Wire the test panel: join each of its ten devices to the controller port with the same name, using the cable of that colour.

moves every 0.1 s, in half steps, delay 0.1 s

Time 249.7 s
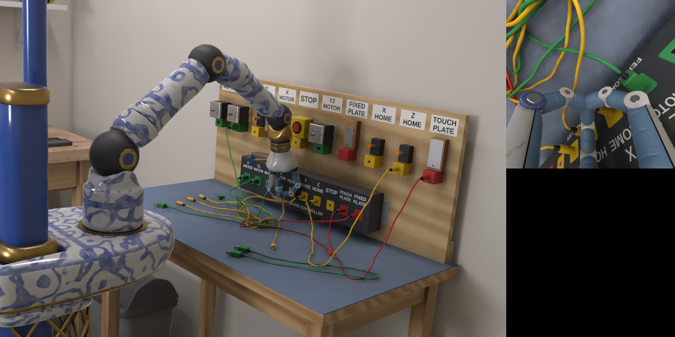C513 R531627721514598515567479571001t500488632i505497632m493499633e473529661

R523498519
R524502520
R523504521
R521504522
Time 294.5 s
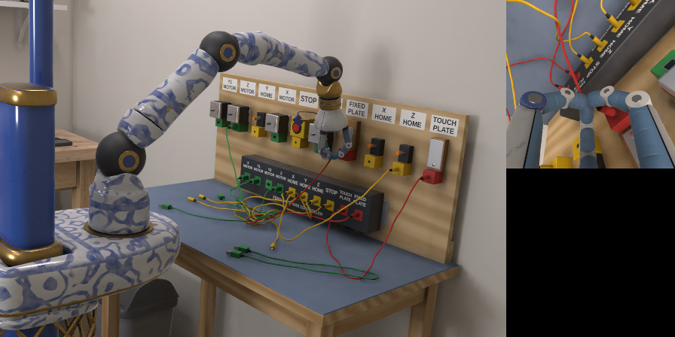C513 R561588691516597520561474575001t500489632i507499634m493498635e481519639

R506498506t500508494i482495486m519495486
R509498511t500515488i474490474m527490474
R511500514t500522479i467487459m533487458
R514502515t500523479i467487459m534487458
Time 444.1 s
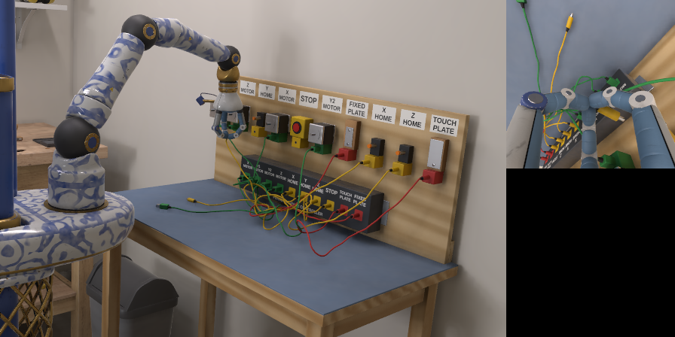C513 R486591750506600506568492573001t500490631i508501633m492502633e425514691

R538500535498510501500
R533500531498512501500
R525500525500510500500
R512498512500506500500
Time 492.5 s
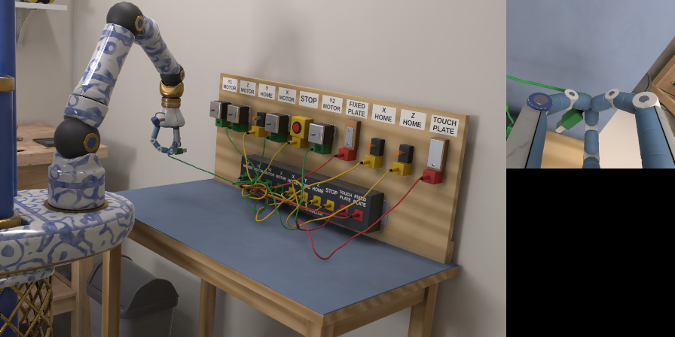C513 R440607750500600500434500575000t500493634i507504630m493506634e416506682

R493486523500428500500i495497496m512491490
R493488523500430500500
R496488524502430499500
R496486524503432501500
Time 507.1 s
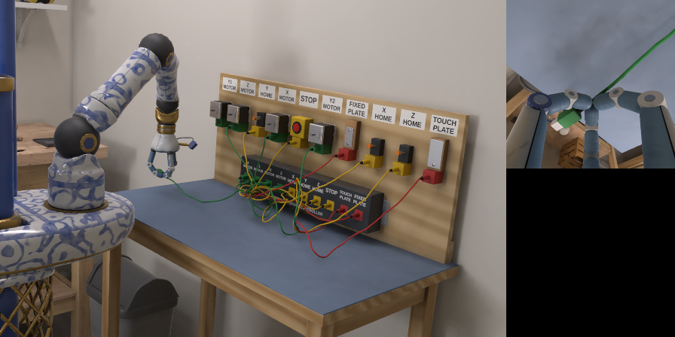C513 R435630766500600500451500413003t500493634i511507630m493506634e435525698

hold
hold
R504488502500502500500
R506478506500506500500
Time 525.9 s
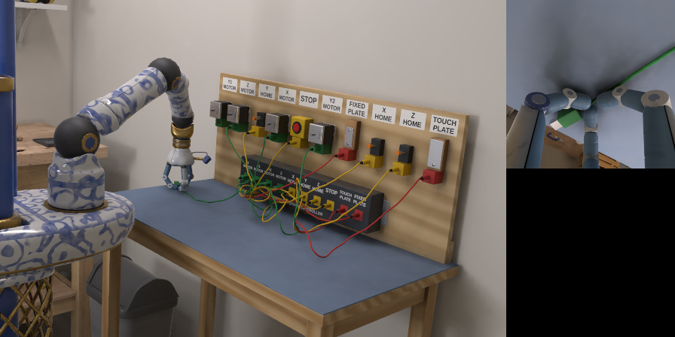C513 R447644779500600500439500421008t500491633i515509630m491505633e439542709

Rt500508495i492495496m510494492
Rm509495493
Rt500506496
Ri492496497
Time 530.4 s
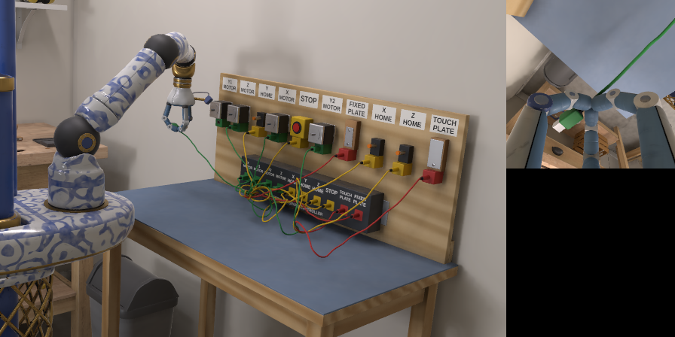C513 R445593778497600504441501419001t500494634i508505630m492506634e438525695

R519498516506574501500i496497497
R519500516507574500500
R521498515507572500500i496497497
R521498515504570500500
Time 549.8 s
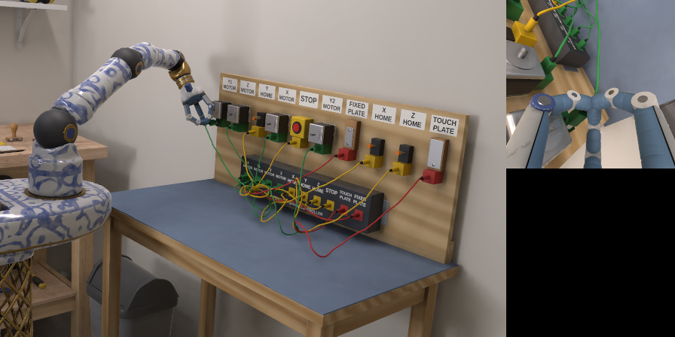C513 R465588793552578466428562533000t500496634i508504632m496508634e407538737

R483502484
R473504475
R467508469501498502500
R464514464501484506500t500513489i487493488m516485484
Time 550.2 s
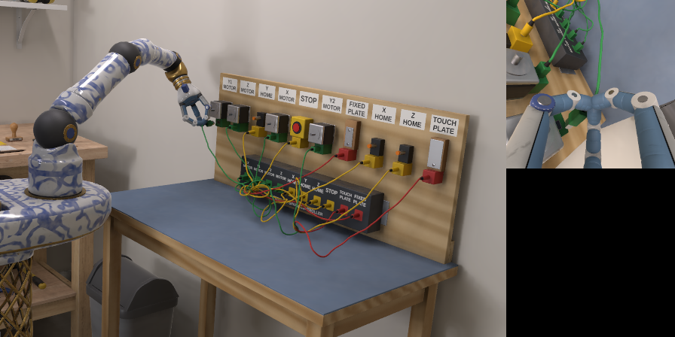C513 R462588790552578466429562533000t500496634i508504632m496508634e405532734

R461524460502468511500t500515487i485492486m519484481
R460532459501454516500t500517485i483491483m521483478
R464540464500446519500t500518484i481490481m523482475
R469548470498438520500t500520482i479489478m524480472
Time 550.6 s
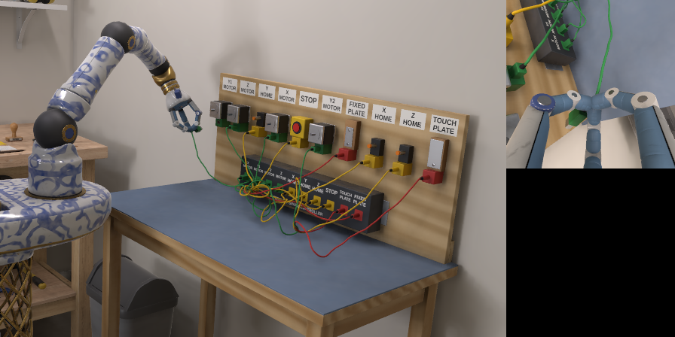C513 R454594782553582478419557516000t500496634i508504632m496508634e403518721

R476552473495432522500t500521480i478488476m525480470
R480554475493430523500
R482556478490426522500
R482556483488426522500
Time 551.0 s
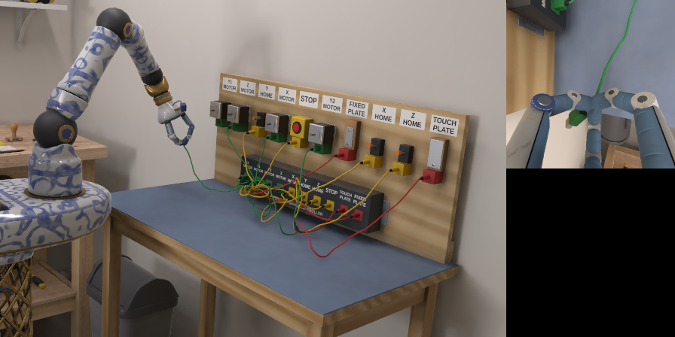C513 R448605777546589500415544472000t500496634i508504632m496508634e404510708

R483556484485428518500
R484558486484432517500e552518485
R486558490483434515500
R490554492485442509500
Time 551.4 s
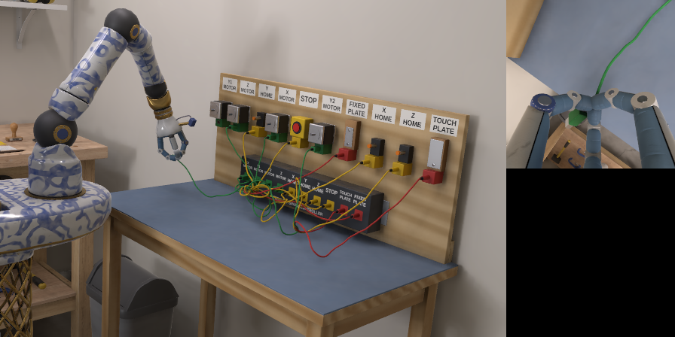C513 R444618774530595510437528428000t500496634i508504632m496508634e411511703

R490546495485450507500
R490538495489462505500
R495528496492476502500
R496514498t500519482i480489478m524481472
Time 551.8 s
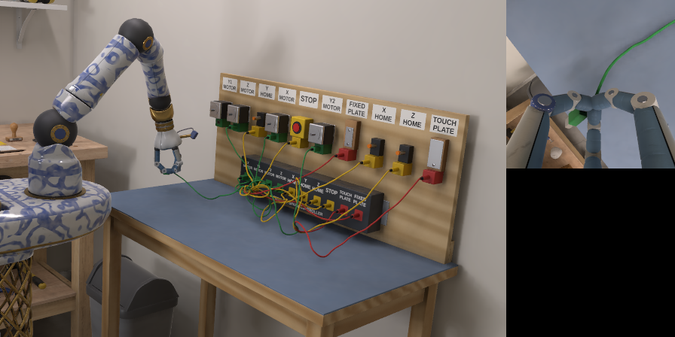C513 R442628772521597509467516407000t500496634i508504632m496508634e420517704

R497504499500498500500t500516486i483491484m520483479
Rt500512490i488494489m516485485
Rt500511491i490495491m514486487
R500502500500498500500
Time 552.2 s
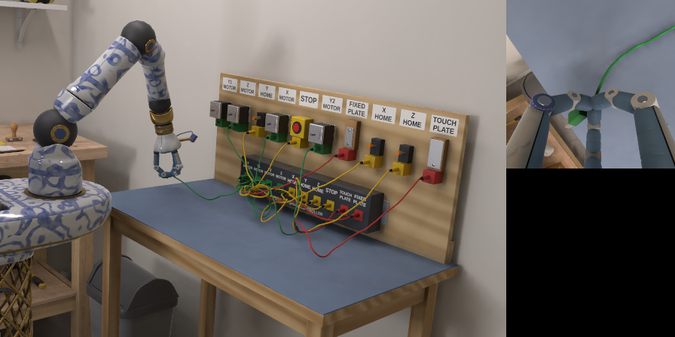C513 R441630772520598509472515405000t500496634i508504632m496508634e421518704

R500510500496494498500
R499518503493490493500
R496528505491486489500
R495534503488484488500
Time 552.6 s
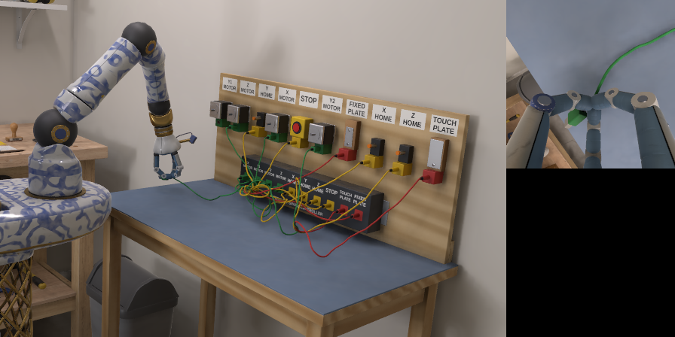C513 R441632772522597507476513404000t500496634i508504632m496508634e421519706

R496534500491488489500
R496532500495492491500
R497526499498496497500
R499520498
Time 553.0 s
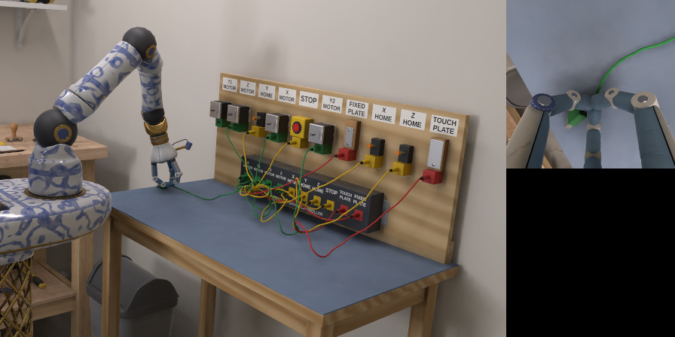C513 R440640773529596503485508401000t500496634i508504632m496508634e420522713

R495512496
R491506494t500512490i488494489m515486485
R488502491t500514488i486493487m518485482
R486502490t500516486i484491484m520483479
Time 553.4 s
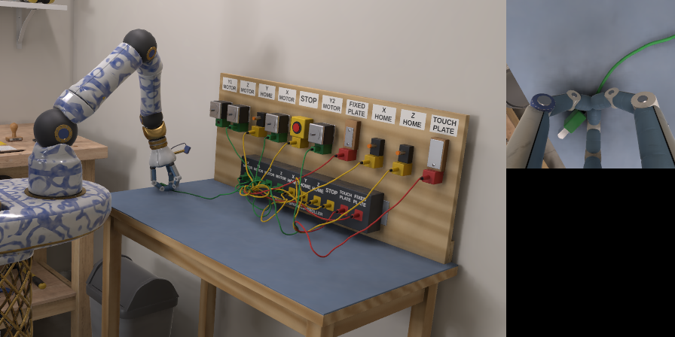C513 R440642772529596503486508401000t500496634i508504632m496507634e420523714

R488502488t500518484i482490482m522482476
R489502490t500519482i480489479m524481473
R489500490t500521480i478488476m525480470
R492500491
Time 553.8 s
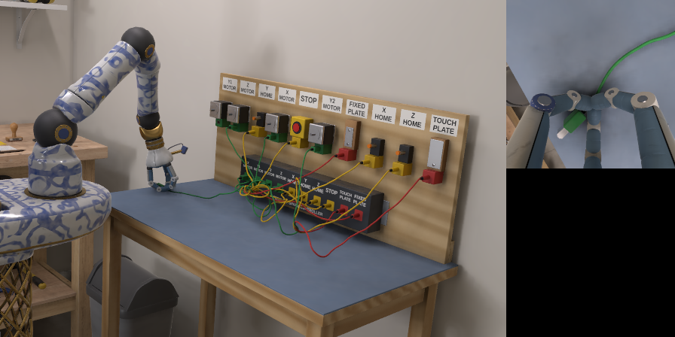C513 R437642770529596504486508401000t500496634i508504632m496508634e419522714

hold
hold
R499502498
hold
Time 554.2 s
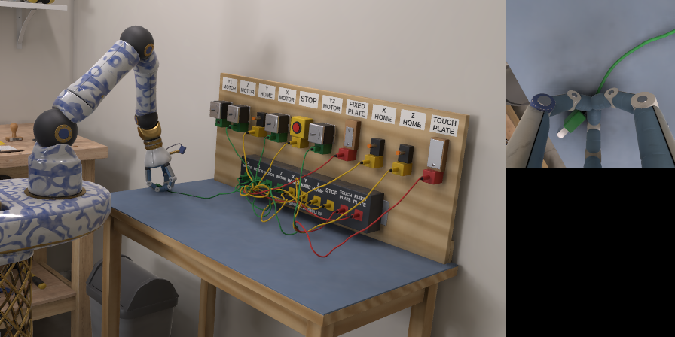C513 R436642769529596503486508401000t500496634i508504632m496508634e418521714

Rt500520481i478488477m525481471
Rt500514486i483491483m519485479
Rt500500494i495498494m505494492
Rt500490499i504503500m493501498
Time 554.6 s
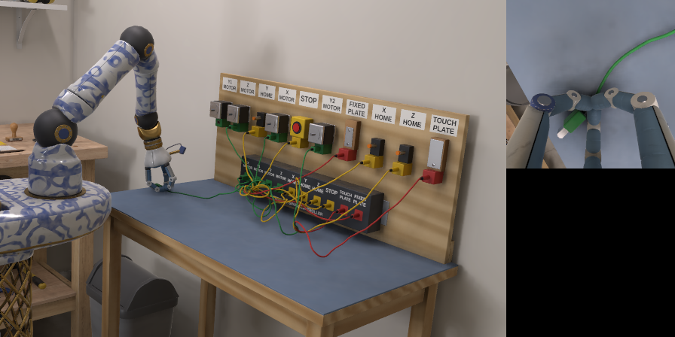C513 R436642769529596503486508401000t500496634i508504632m496507634e418521714

Rt500489499i505504501m491502499
Rt500490501m490502501
Rt500495500m494501501
Rt500499500m498500500
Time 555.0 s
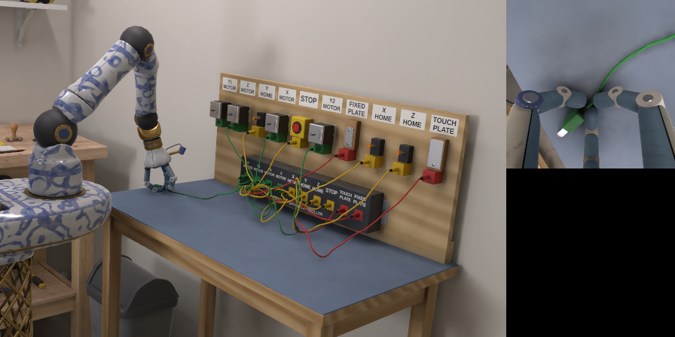C513 R436643769529596503486508401013t500484633i512506632m487508632e418522714

Rt500501500
hold
hold
R500490500
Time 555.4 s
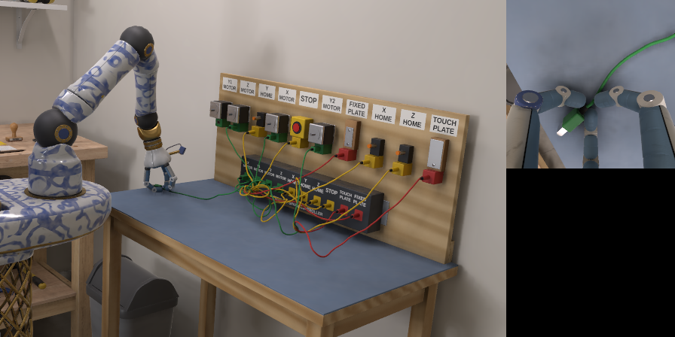C513 R436642769529596503486508401014t500484633i513507632m487508632e418521714

R500478500500498500500
R500468500504496507500
R502464499509494511500
R503474498507494507500
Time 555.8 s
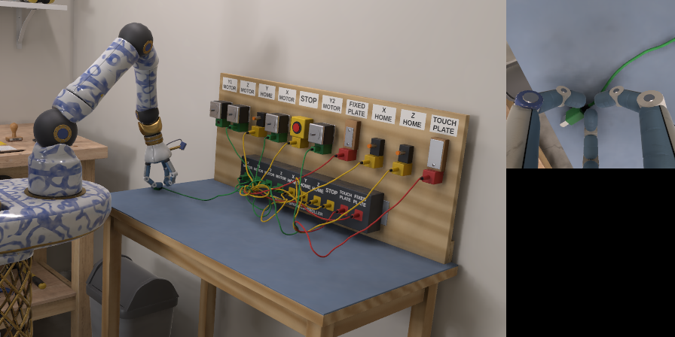C513 R436638769527596505487509401014t500485633i513507633m487508632e418519711

hold
hold
hold
hold
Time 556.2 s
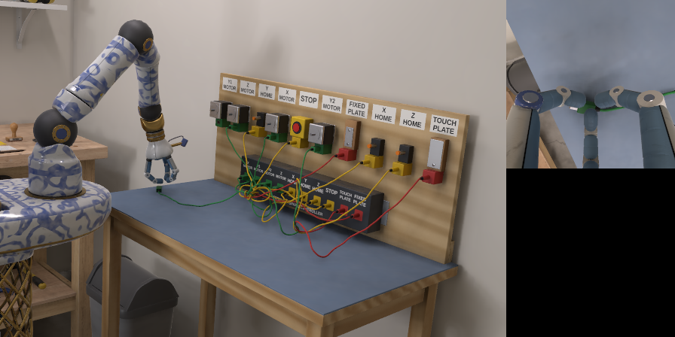C513 R436635769524597508490511401014t500485633i513507633m487508632e419517707

R493498504505488509500t500497500i503502500m498501500
R486498508509476515500t500492500i508505500m493504500
R486504508511474517500t500491500i509505500m492504500
R489514509509476515500e545524474
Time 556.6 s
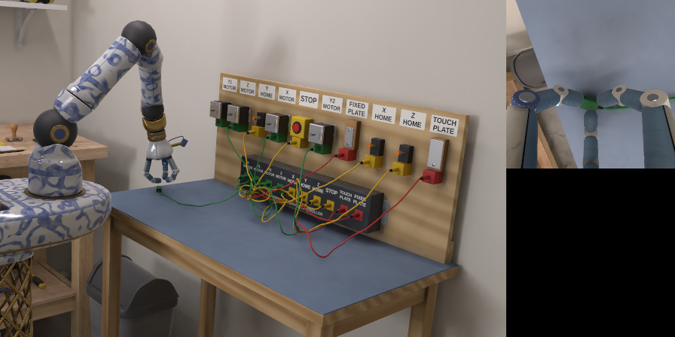C513 R434635770516598515500515401023t500480633i517509632m483510632e421518704

R493520504505486509500i503502500e540528485
R498520501e526522496
R501512506e511514503
R505504511e506510506
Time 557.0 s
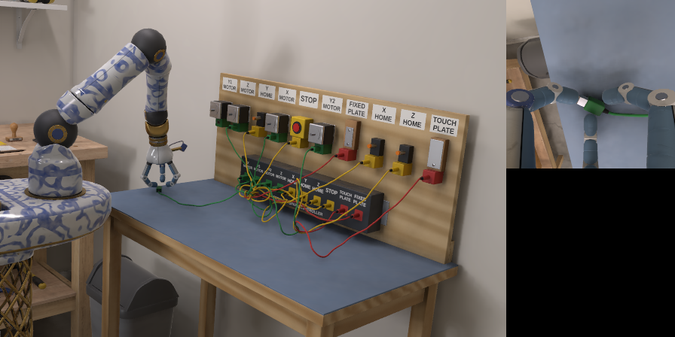C513 R433639771509598519508518402033t500475633i521512633m479512632e429522700

R507500512e506508506
R507498512e506506506
R507500515e504508507
R507500515e504508507
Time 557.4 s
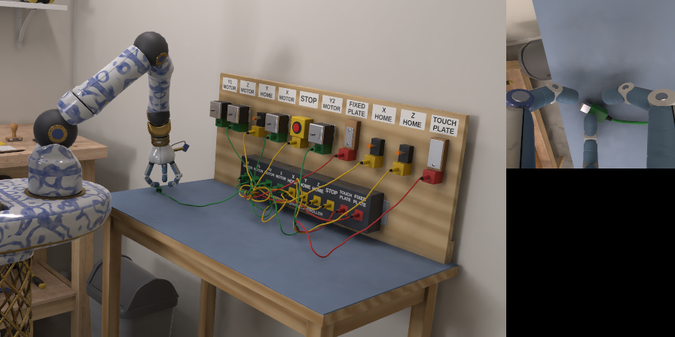C513 R434639774509598519507518402033t500475633i521512633m479512632e430524702

R507500515e504508507
R507500515e504508507
R507500515e504510507
R507502515e504510507
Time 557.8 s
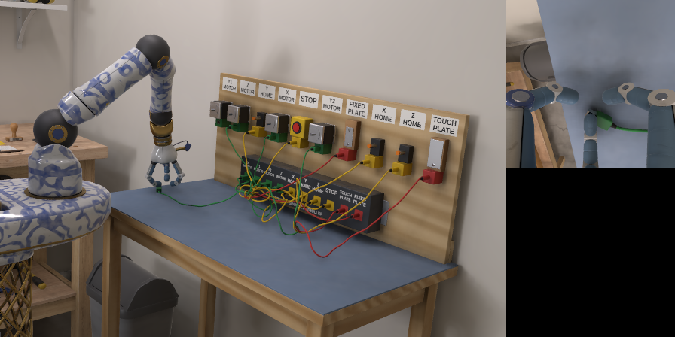C513 R436639778509598519507518402033t500475633i521512633m479512632e431526703

R507502515e502508508
R507500512e502506508
hold
R501500502
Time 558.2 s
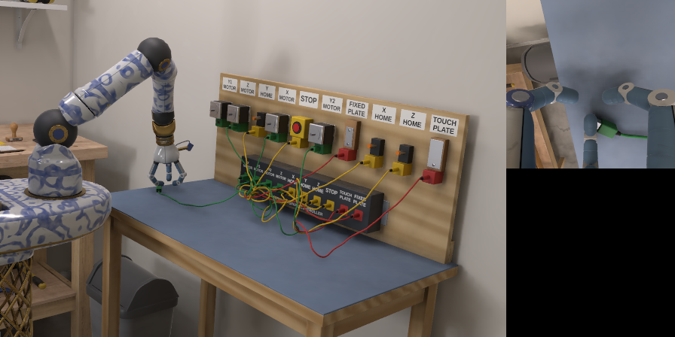C513 R437640780509598519507518402033t500475633i521512633m479512632e432528705

hold
hold
R499488498t500503500i498499500m502499500
R501474497t500506500i496498500m504498500e506496482
R498462489497500502500i496498500e513498471
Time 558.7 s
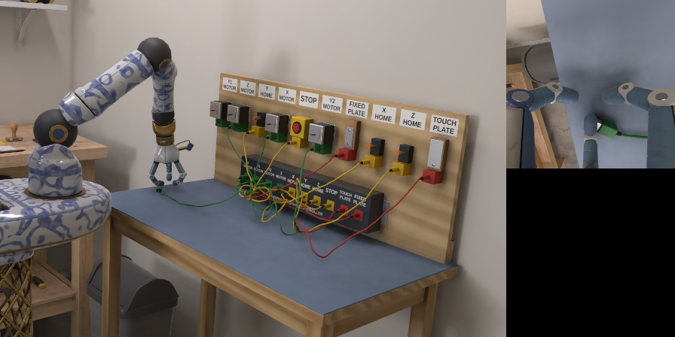C513 R437639780509598519507518402033t500476633i521512633m479512632e432528705

R500454481491502505500t500504500i496498500m504498500e517500466
R499456472485504509500t500503500i496498500m504498500e522508470
R499464468480506510500t500500499i498499499m502499499e529522475
R501472471479506511500t500506496i490494494m510494494e532530483
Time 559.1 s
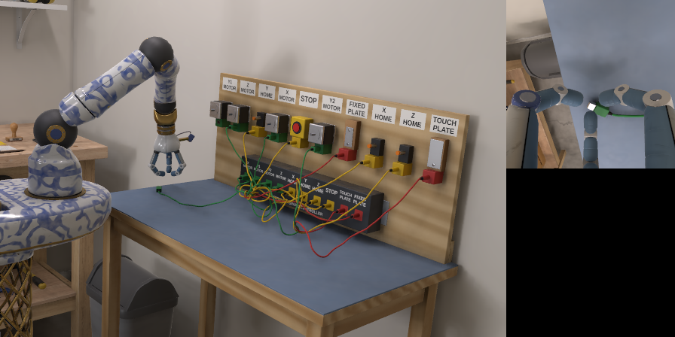C513 R437630776506599513505513401022t500481633i517510633m483510632e435528698

R501480478480504510500t500500499i498499499m502499499e526532493
R500492488t500507496i490494494m509494494e516520499
R498498497497502502500t500499502i503502503m497502503
Rt500503500i496498499m504498499
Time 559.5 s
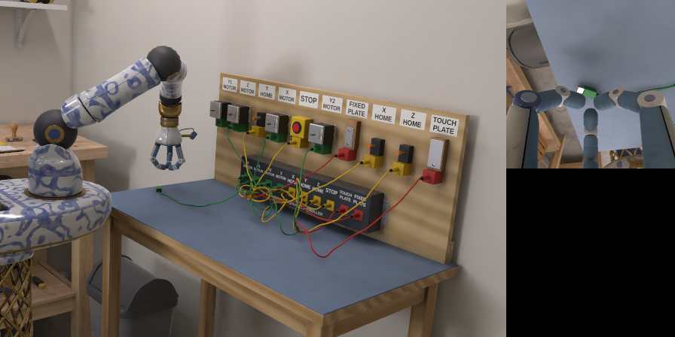C513 R437626771500600501502501400011t500485630i511506630m489506629e440533696

R500500500t500497503i506503504m495503504
R500502500500502500500
R499508494500520500500
R494514487500540500500
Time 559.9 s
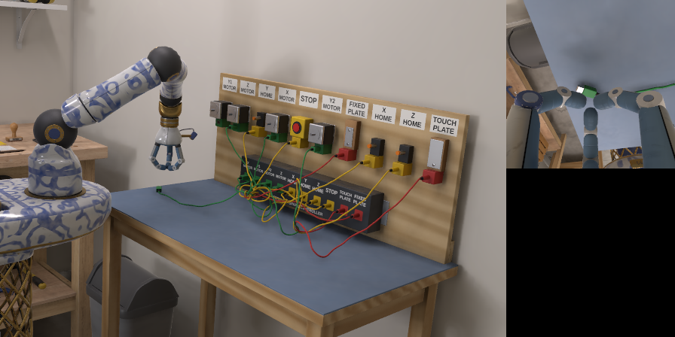C513 R437626771500600500501500400013t500485632i512507631m488507631e441533696

R491520482500556500500
R489526479498566501500
R490530476500570500500
R489532471500570500500
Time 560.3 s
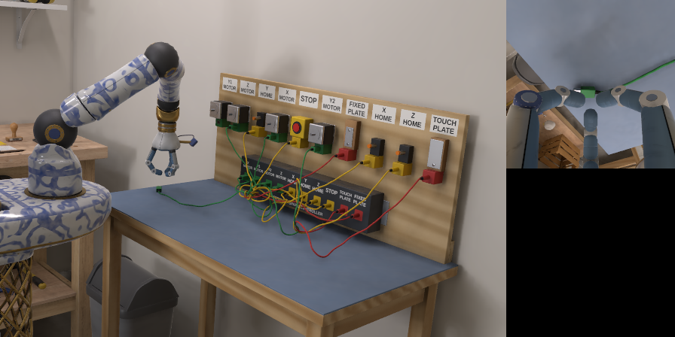C513 R435630768500600500463500407016t500484632i514508632m486508632e438530696

R488534472500566500500
R488536477500554500500
R492536484500532500500
R496534490498514501500
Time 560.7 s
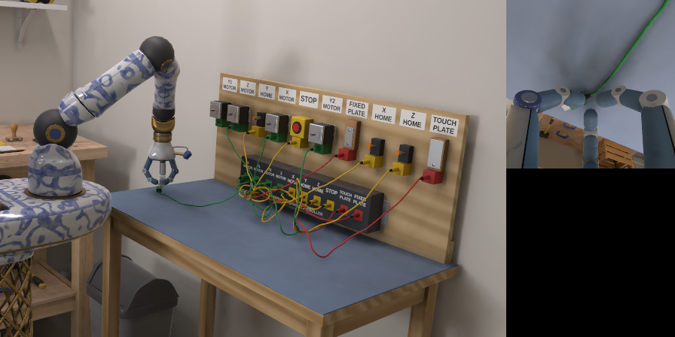C513 R433637763500600501427500431017t500484632i514508632m486508632e435527697

R497528495
R499522498500500500500
hold
hold
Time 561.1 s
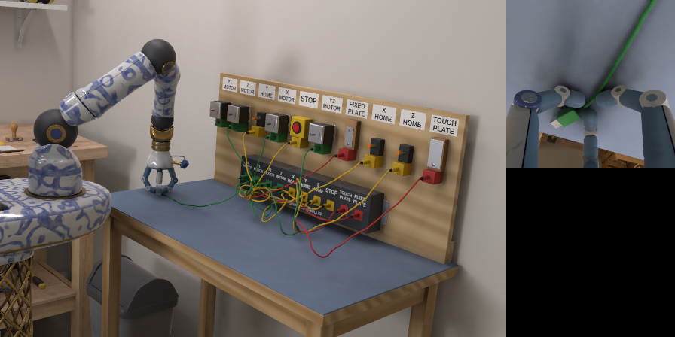C513 R432644761500600500420500439016t500484632i514508632m486508632e436529699

R500502500
hold
R500506500t500499501m499500501
R500510500i500501501
hold
Rt500499502i500501502
Rm499501502
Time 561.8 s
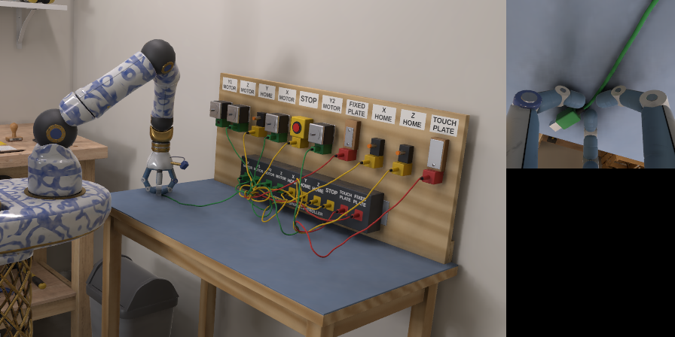C513 R432644761500600500421500439016t500484632i514508632m486508632e436529699

hold
Rt500501502i499500502m501499502
Rt500504501i497498501m503498501
Ri496498501m504498501
Rt500504501i496498501m504498501
Rt500503501i497498501m504498501
Rt500503501i497498501m503498501
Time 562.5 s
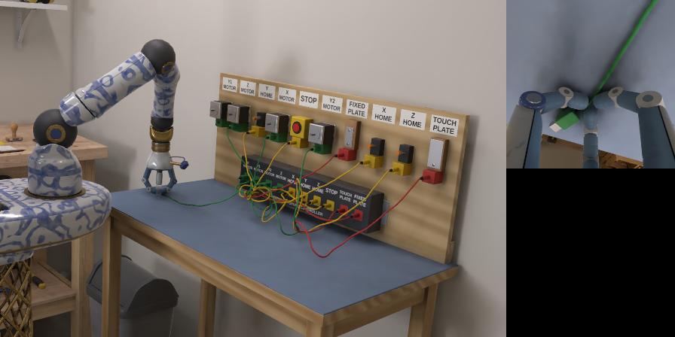C513 R432644761500600500420500439008t500488632i511506632m490506632e436529699

Rt500503501i497498501m503498501
Rt500504501i496498501m504498501
hold
Rt500500499i499500500m500499500
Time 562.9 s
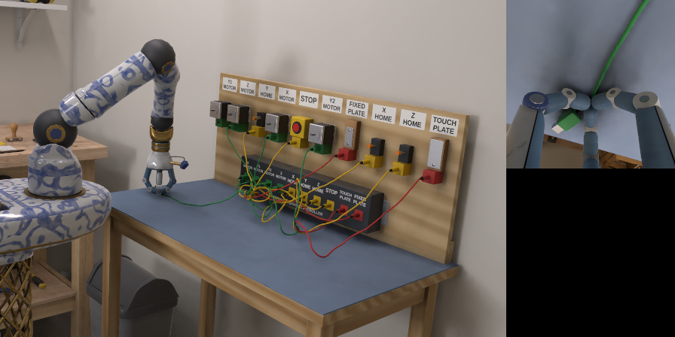C513 R432644761500600500420500439003t500491633i509505633m492505633e436529699

Rt500503498i496497497m504497497
Rt500506496i492496494m508495494
Rt500508495i490494493m510494493
Rt500508496
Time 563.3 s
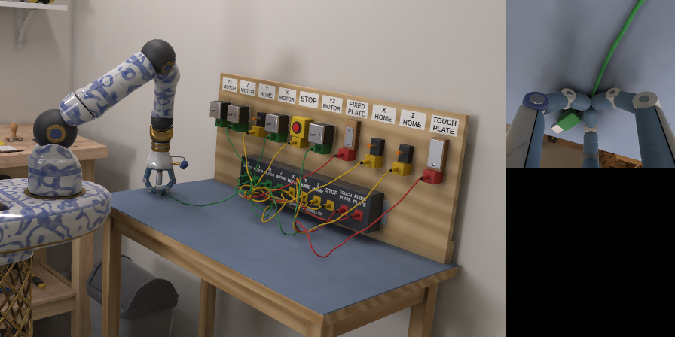C513 R432644761500600500420500439003t500491632i509505632m492505632e436529699

Rt500507496
hold
hold
R502502499
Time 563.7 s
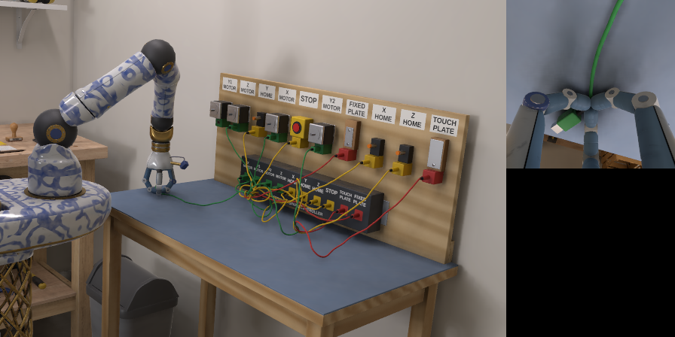C513 R432644761500600501420500439002t500492632i508504632m492505632e436529699

R502494499
R502486499
R500478500e500494488
R500472500
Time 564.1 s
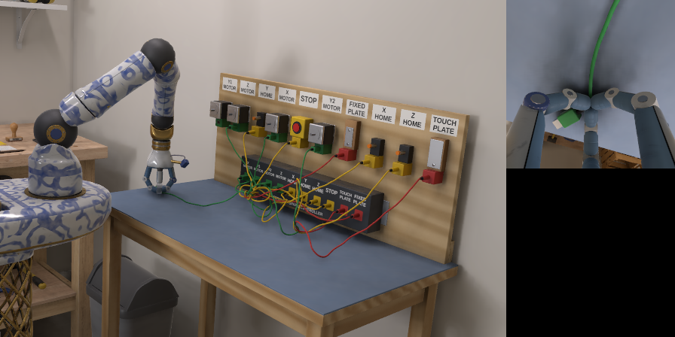C513 R432642761500600500420500439002t500492632i508504632m492505633e436528699

R500468500
R500462500
R502460499
R500464500
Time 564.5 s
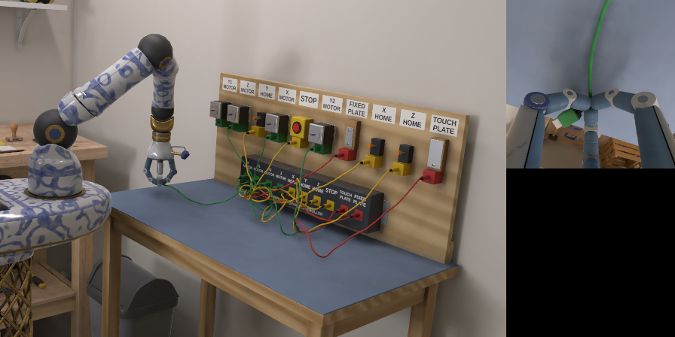C513 R432635761500600500421500439002t500492632i508504632m492505633e434525695

R500472500
R498484501
hold
R500500500
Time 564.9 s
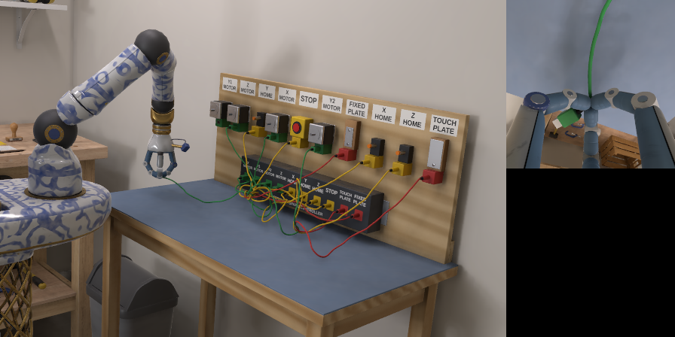C513 R432630761500600500421500439002t500492632i508504632m492505633e433523693

hold
R500498500
R502490503
R504478507500504500500
R505466509503514498500
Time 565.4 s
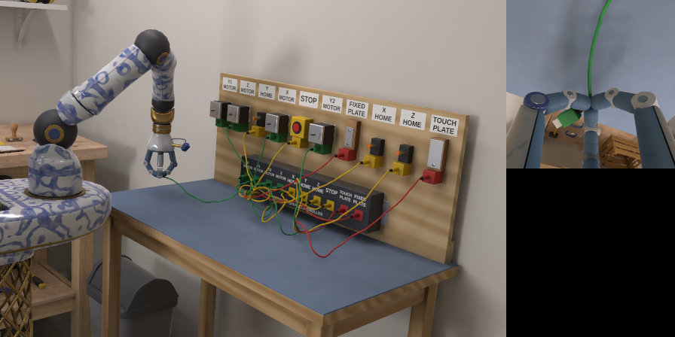C513 R432629761500600500421500439002t500492632i508504632m492505633e432522693

R506454513504524495500
R507446515506532494500
R509438518506536494500
R513432520505540492500
